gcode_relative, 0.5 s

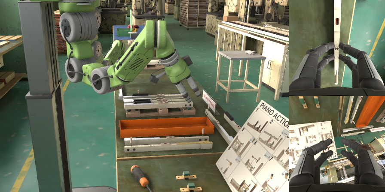R 469 -463 311, 53 24 -82, -8 97 24, 22, tips 18 -19 146, 18 19 146, -18 19 146, -18 -19 146. L 243 592 30, 0 0 -100, -100 -2 0, 6, tips 18 11 146, 18 -11 146, -18 -11 146, -18 11 145. Base. Camera 218 -1373 634, 9 94 -34, 99 -10 0

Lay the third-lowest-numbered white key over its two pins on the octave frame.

T1 G91 G1 X0.1 Y0.3 Z0.1 A0.0 B0.0 C0.0 S21.6
T2 G91 G1 X0.5 Y0.3 Z77.1 A0.0 B0.0 C0.0 S0.0
T2 M100 (thumb) 0.0 -1.4 -0.9
T2 M100 (index) 0.0 1.5 -1.4
T2 M100 (middle) 0.0 1.5 -1.0
T2 M100 (ring) 0.0 -2.0 -1.4
